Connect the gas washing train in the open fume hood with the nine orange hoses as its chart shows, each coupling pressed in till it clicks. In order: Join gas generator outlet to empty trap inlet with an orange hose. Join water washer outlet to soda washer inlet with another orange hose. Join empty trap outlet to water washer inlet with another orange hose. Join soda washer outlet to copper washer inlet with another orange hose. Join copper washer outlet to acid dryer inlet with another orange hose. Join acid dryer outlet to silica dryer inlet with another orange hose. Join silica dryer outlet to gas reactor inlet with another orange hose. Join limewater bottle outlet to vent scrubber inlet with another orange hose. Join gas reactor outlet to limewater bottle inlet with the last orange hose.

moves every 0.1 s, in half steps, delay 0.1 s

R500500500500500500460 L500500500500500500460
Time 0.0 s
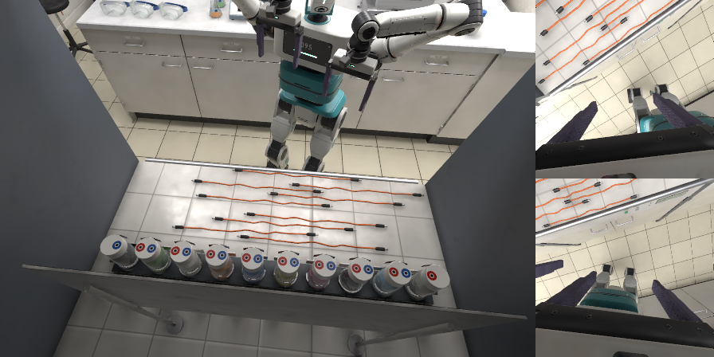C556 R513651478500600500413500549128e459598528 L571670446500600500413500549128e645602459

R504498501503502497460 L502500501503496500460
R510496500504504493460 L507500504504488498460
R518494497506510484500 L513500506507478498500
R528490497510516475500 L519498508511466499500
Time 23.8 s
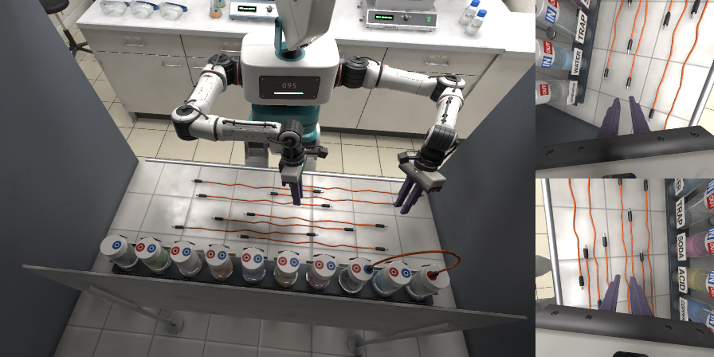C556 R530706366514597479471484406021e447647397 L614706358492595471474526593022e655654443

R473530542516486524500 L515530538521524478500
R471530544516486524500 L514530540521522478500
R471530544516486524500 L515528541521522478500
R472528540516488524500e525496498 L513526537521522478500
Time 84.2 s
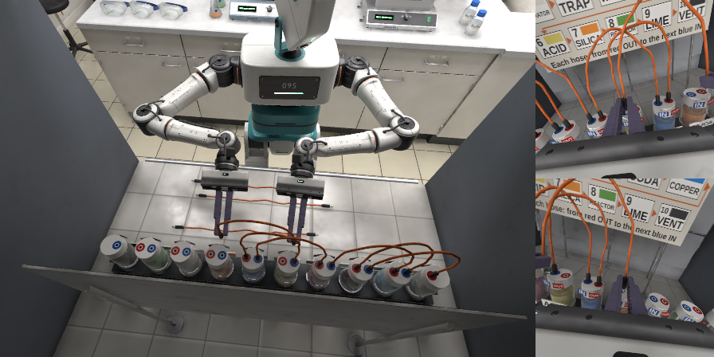C556 R473675320496524403400493502011e408666417 L520676316486525404402507516012e603657396

R499518470491508492500 L486518470491492508500e465518495
R498518477494506495500 L495516478493496505500
R499512486 L499514486497498503500
R499504494498500499500 L501504493
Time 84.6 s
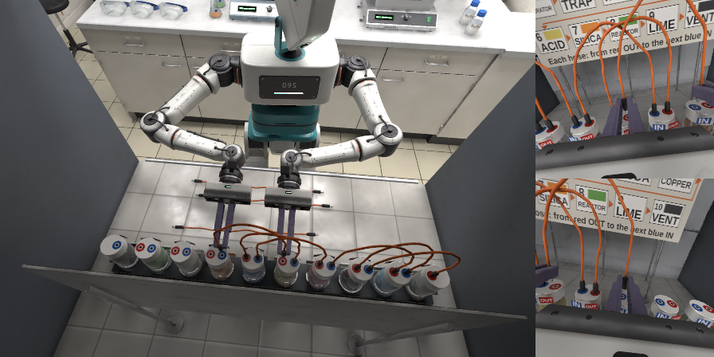C556 R473679313491518402400499509011e413671414 L515679309490518402401501510012e594662394

hold
hold
hold
R500504500 L500506500
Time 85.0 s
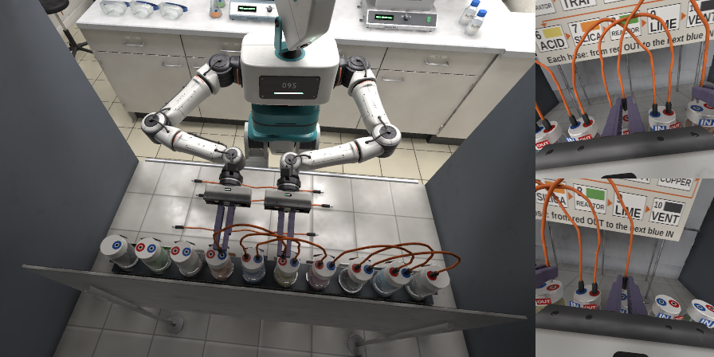C556 R473679313491517402400500509011e413671414 L515679308491517402400500510012e594663394

R500510500 L500512500
R500516500 L498518499
R501520498 L498520499
R501522498 L500524500
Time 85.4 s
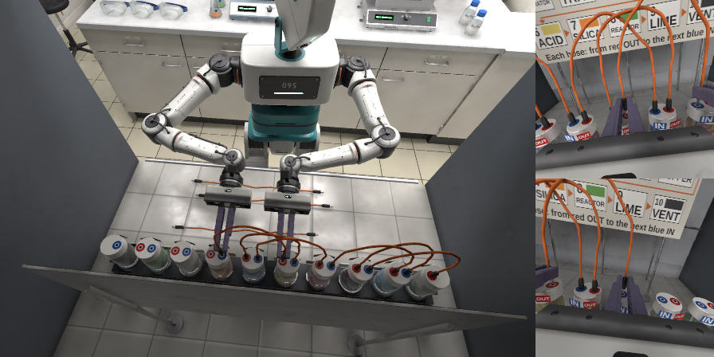C556 R473682313491517402400500509011e413672414 L515682308491517402400500510012e593664394

R500522500 L501524498503500500500
R500526500503500500500e500502500 L500530500
R501532498506500499500 L500536500506500499500
R501536498508500499500 L500542500e497506500
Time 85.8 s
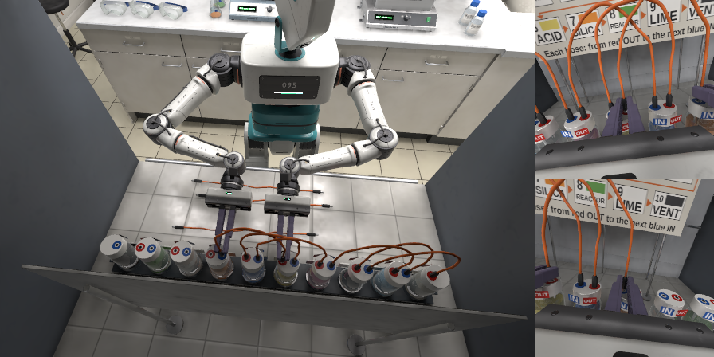C556 R473685313491516402400500509011e413674414 L515685308491516402400500509012e593666394

R501540498 L500548497510500498500e497506500
R500542497 L500546497
hold
R501526498 L500534497
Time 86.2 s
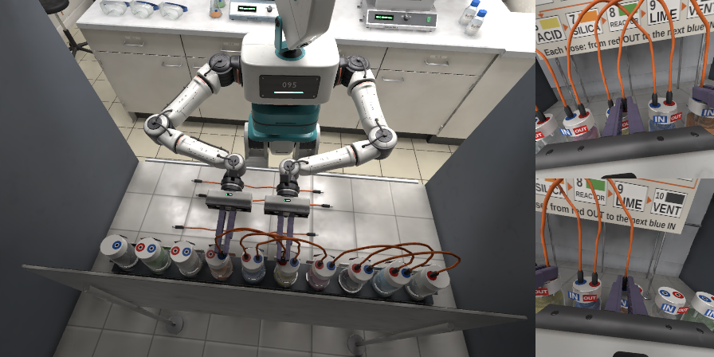C556 R473686313491515402400500510011e413675414 L515686308491516402400500509012e593667394

R501520498508500499500 L500526497508500499500
R501510498506500499500 L500514500506500499500
R501502498 L500504500
R500498500503500500500 L500502500503500500500
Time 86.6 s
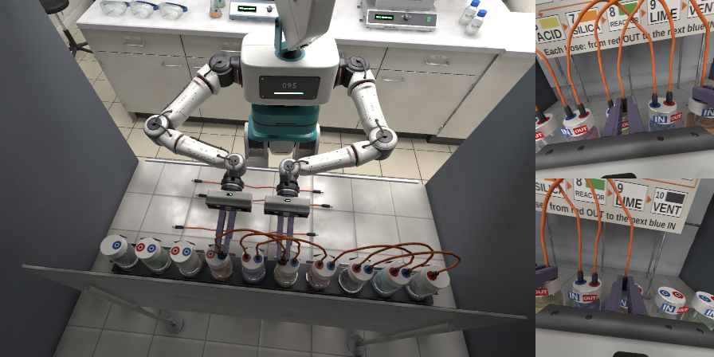C556 R473686313490516402400500510011e413675414 L515686308491516402400500509012e593667394

hold
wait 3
R500498500500500500510 L500500500500500500510
hold
hold
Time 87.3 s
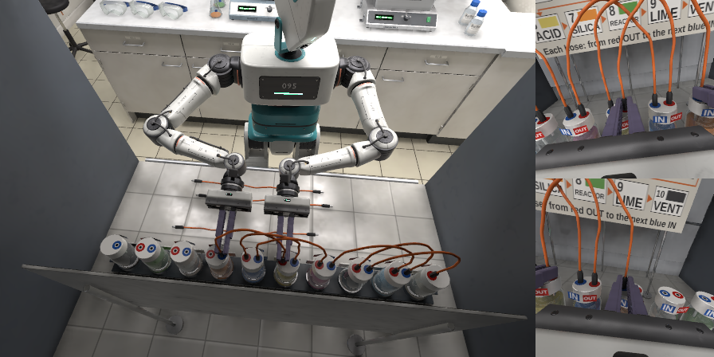C556 R473686313490517402400500510011e413675414 L515686308491517402400500509012e593667394

hold
hold
R500502500 L500500500
R502502504 L501500506
R503500513 L501500514
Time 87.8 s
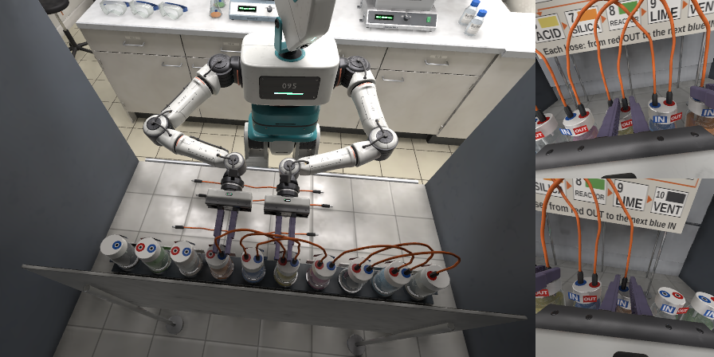C556 R473686313490517402400500510021e413674414 L515686308491517402400500509022e593667394

R502498525502498501500 L504498524501500498500
R504498539 L508496538503502497500e517488501
R504500545503494505500 L510496547507504495500e529482503
R508502543510488510500 L516500550509508492500e535484505
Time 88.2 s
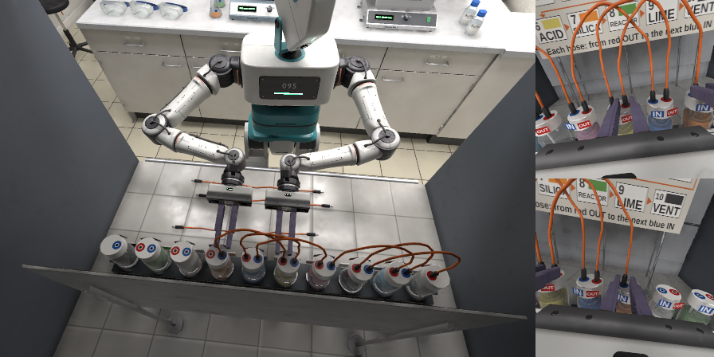C556 R473685318491518402400499509021e411674416 L516686313490518402401501510022e595666395

R508504538513484516500 L522504549513510487500e548480508
R507506532517480520500 L527508546518514484500e548476511
R507506529519478521500 L528508541522514482500e554468513
R508506528521476522500 L530508543522516482500e550466515
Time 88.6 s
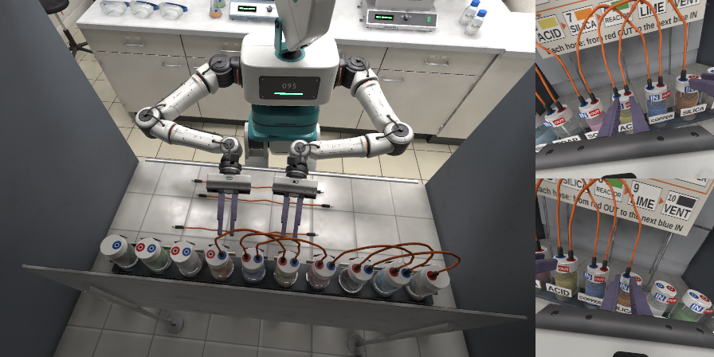C556 R475686326500526404401488497021e406670420 L520687324485529405402508518022e605662397

R507510529521476522500 L528510544521516481500
R507508529519476521500 L530508543521516481500
R507508529521476522500 L528510544521516481500
R504508529521476522500 L530508545520516483500
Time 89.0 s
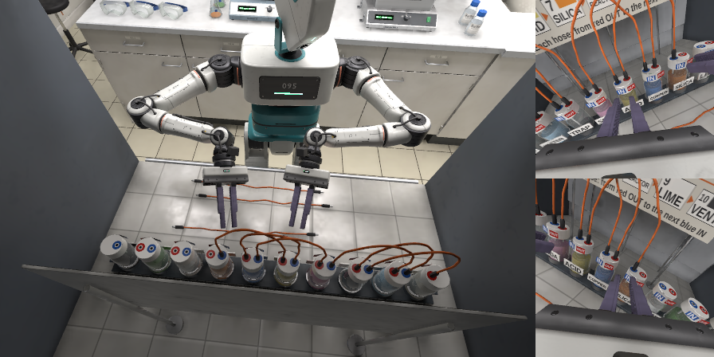C556 R477688333511541410407474476021e401663425 L526689334479546414407518532022e615655400

R506508531521476522500 L533508545521514484500e538464523
R504508532519478521500 L533508545522514482500
R503508531519478521500 L531508544521516481500
R503510531521476522500e499470504 L530510545521516481500
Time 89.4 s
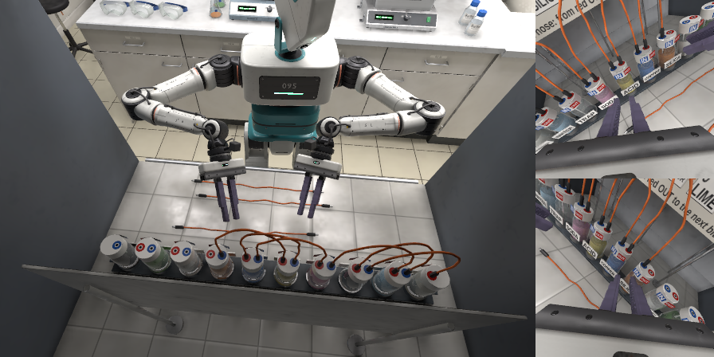C556 R478689340519556419418464456021e398657428 L533690344476561425414523546022e624648405

R503510531521476522500 L533510545521516481500
R503510531521476522500 L531510547521516481500
R504516532521476522500 L533514548522516482500
R502518533521478522500 L534516547522516482500
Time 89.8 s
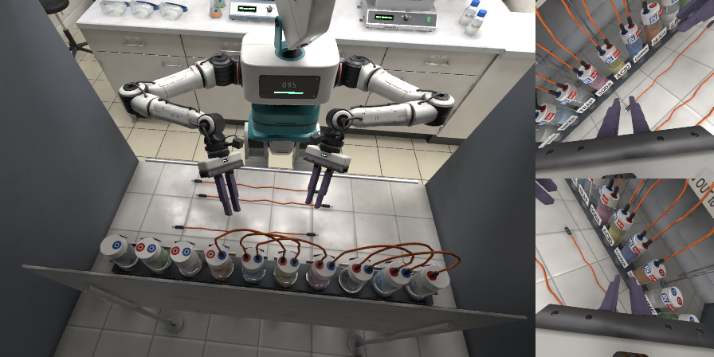C556 R479692347521571433434460436021e399652428 L540692354477575438425527560022e629644410

R502524533521478522500 L533522545521516481500
R502526533519476521500 L534528547521514481500
R502530533519476521500 L534530547521514481500
R499528533519478524500 L534528547521516481500
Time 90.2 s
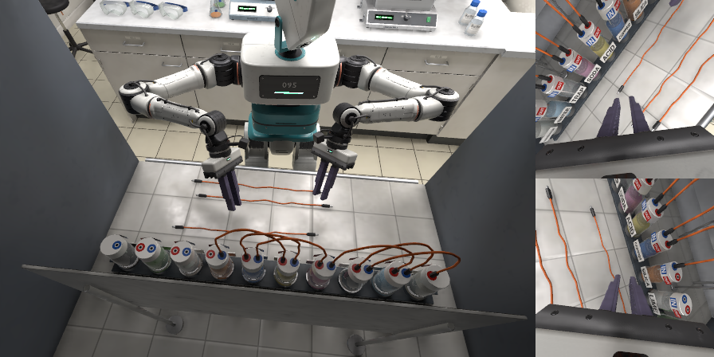C556 R479696354519583448454461420021e401649425 L547697365482587453436526573022e633642413

R499528533519478524500 L534528547522516482500
R500528534521476522500 L536526548522516482500
R499528533521476522500 L536526548521516481500
R499528533519478521500 L536526548521516481500
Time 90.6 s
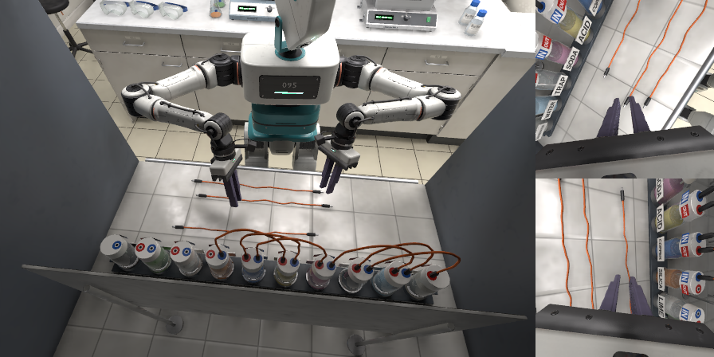C556 R479703361512593464476468409021e405648420 L555703375489595470449521584022e635643415

R497528532519478521500 L536526548521514481500
R497526532521476522500e529488475 L536526548521514481500e499496502
R499526533521476522500 L536526548521516481500
R499524533518478522500 L535524545521516481500
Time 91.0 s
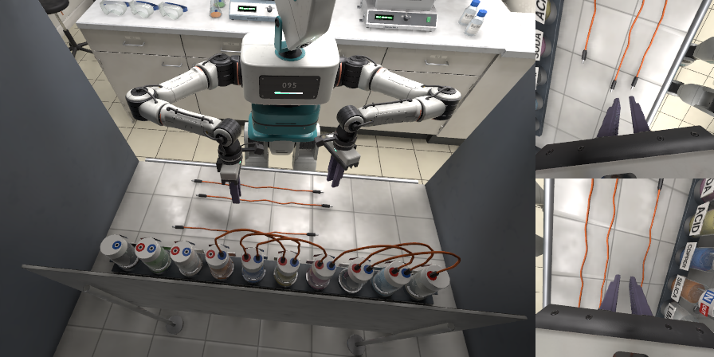C556 R478709368501598480497480402021e410646415 L563709385500599485462514592022e635643415

R497524532519478521500 L534524544520516483500
R497522529517480520500 L534522541518514484500
R496518523513484516500 L527516533516510487500
R497512516510488510500 L518512522510508490500
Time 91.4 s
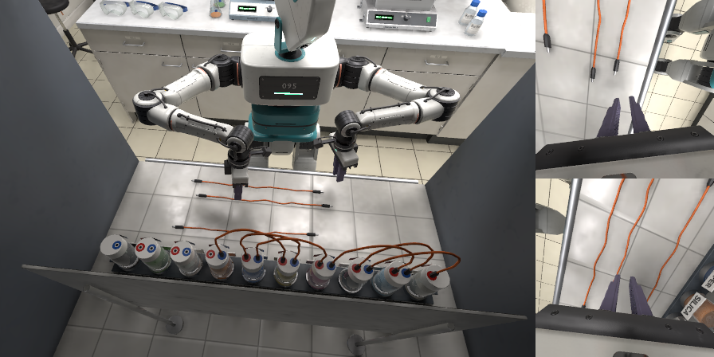C556 R478714375488599492516494401021e417646410 L570714395512599499475504597022e635644415

R498506509506494505500 L510508513505504494500
R500502503503498503500 L503502505503502497500
hold
hold
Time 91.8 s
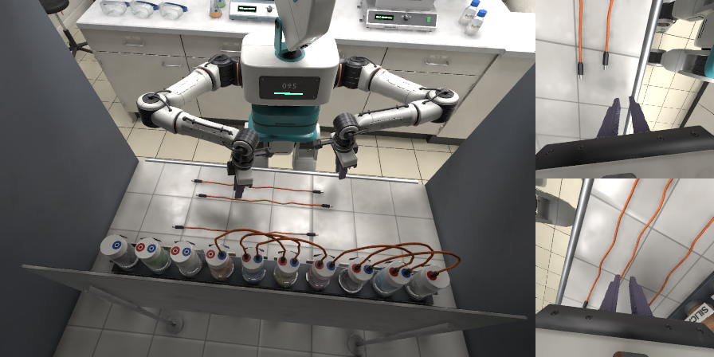C556 R478715377483598497522500402021e420646408 L573715398517598504479500598022e634645414

L500500500
B500500495
B500500483
B500500466
R497502500 B500500451
